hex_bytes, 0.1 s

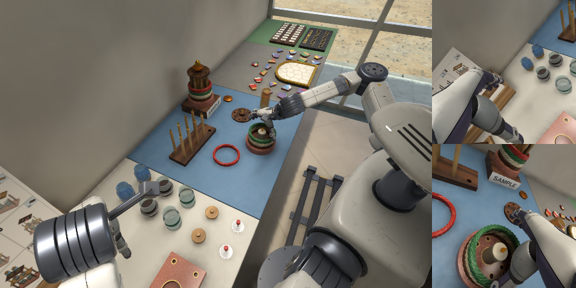R 182 697 714, -4 100 -1, -50 -1 87, 96, tips 15 -32 111, 22 127 110, 4 123 114, -12 121 113, -29 116 93. L -229 462 181, 0 100 0, 68 0 -73, 96, tips 15 12 123, 21 -106 124, 4 -106 125, -13 -107 122, -28 -104 102. Base. Camera 792, -2 74 67, 100 3 0

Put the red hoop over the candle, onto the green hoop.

8B28168208067EF8000008008008008007E880F8008008007FD8147EE7FF80C7F7800800800800800800000800800800800800800800800800800800800800800800800800800
